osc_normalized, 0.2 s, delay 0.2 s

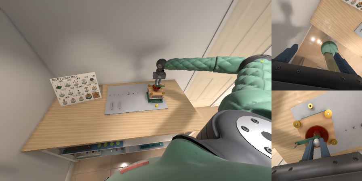R 654 -532 230, 0 0 -100, 45 89 0, 19. L 588 555 633, 0 0 -100, 0 -100 0, 110. Base. Head -26 45. Camera 134 -36 813, 63 -31 -71, -44 -90 0

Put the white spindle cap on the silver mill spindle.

[0.002, 0.002, 0.005, 0.000, 0.000, 0.000, 0.34, 0.000, 0.000, 0.000, 0.000, 0.000, 0.000, -1.00, 0.000, 0.000, 0.000, 0.000, 0.000]
